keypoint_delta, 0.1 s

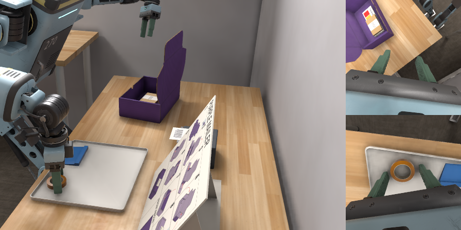R -283 640 856, 0 100 0, -21 0 98, 71. L -96 440 1658, -13 90 -41, -49 30 82, 60. Base. Camera 656, 2 45 89, 100 -4 0

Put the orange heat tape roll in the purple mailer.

R499500500500500505503501495 L500500500 B500500500
